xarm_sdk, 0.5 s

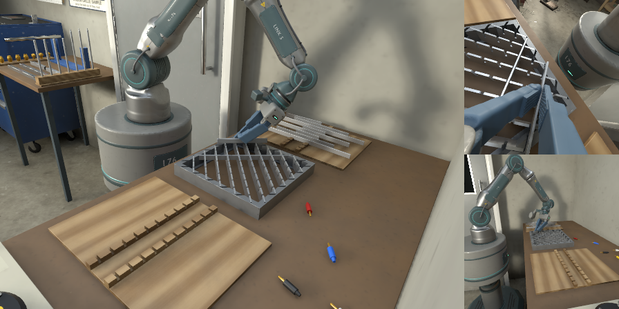R 407 75 876, -44 -46 -77, -76 65 4, 3. Base. Camera 954 -575 1273, -59 66 -47, 72 69 6
arm.set_servo_cartesian([407.2, 75.3, 876.3, 177.0, -39.3, -128.9])
arm.set_gripper_position(24)
base.move(0.0, 0.0, 0.0)

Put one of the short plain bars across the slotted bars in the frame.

arm.set_servo_cartesian([407.1, 74.4, 868.8, 176.7, -38.3, -128.7])
arm.set_gripper_position(0)
base.move(0.1, -0.1, 0.0)
